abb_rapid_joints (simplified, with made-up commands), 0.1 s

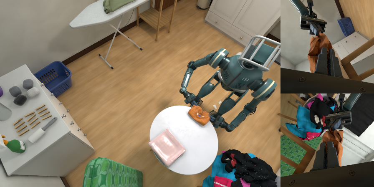R joints -2 33 -23 99 115 -58 -48, 361 -73 694, 13 98 -12, -68 18 71, 4. L joints -10 10 -3 100 94 -73 -43, 361 60 689, 21 -97 -10, 66 22 -72, 4. Torso joints 261. Base. Camera 1215 -14 2134, -34 -33 -88, -73 68 2
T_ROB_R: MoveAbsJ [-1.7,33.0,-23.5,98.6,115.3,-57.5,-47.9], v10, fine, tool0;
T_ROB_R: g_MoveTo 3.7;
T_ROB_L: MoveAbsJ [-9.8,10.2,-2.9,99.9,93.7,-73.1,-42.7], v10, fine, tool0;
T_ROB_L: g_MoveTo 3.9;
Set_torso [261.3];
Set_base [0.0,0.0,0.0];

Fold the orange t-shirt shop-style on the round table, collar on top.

T_ROB_R: MoveAbsJ [-2.0,33.1,-23.4,98.8,115.4,-57.2,-47.2], v20, fine, tool0;
T_ROB_R: g_MoveTo 0.4;
T_ROB_L: MoveAbsJ [-10.0,10.3,-2.8,100.1,93.9,-73.3,-42.0], v10, fine, tool0;
T_ROB_L: g_MoveTo 0.0;
Set_base [-0.2,0.0,0.0];
